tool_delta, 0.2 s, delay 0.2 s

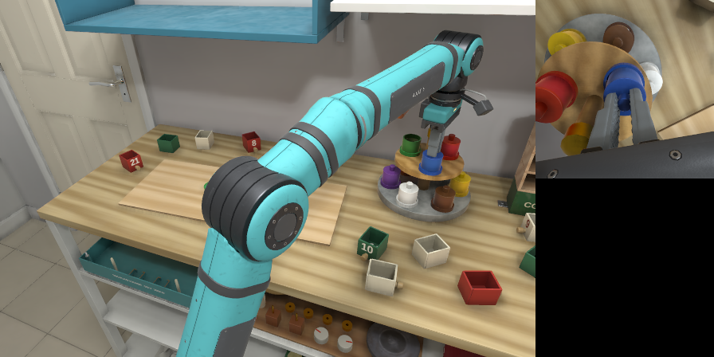R 367 467 769, 0 100 0, -65 0 -76, 13. Camera 641, -3 57 82, 100 6 0

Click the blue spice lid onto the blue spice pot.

R500499501500500500512
